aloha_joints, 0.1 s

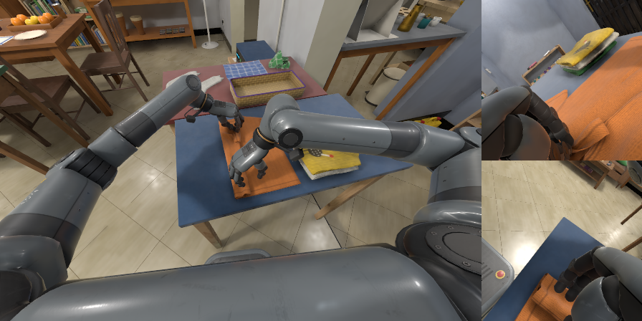R joints 51 67 -53 140 94 -70 -18, 358 -63 59, -5 -17 -98, -15 98 -16, 41, tips 16 18 123, 26 76 125, 6 75 125, -15 76 121. L joints 57 33 -46 78 105 -64 -55, 605 -33 36, -2 -30 -95, 6 95 -30, 0, tips 17 -46 121, 24 -54 124, 6 -57 124, -13 -51 121. Torso joints 535. Camera 122 -7 499, 57 -6 -82, -10 -99 0
[0.995, 0.576, -0.806, 1.360, 1.829, -1.114, -0.967, 0.00, 0.017, -0.046, 0.121, 0.024, -0.054, 0.124, 0.006, -0.057, 0.124, -0.013, -0.051, 0.121, 0.889, 1.169, -0.918, 2.445, 1.635, -1.215, -0.319, 0.43, 0.016, 0.018, 0.123, 0.026, 0.076, 0.125, 0.006, 0.075, 0.125, -0.015, 0.076, 0.121, 0.535]

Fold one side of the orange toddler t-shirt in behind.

[1.047, 0.569, -0.840, 1.360, 1.797, -1.148, -0.911, 0.00, 0.019, -0.056, 0.117, 0.023, -0.045, 0.120, 0.006, -0.052, 0.122, -0.013, -0.051, 0.121, 0.889, 1.169, -0.918, 2.444, 1.635, -1.214, -0.319, 0.43, 0.016, 0.018, 0.123, 0.026, 0.076, 0.125, 0.006, 0.076, 0.125, -0.015, 0.075, 0.121, 0.535]
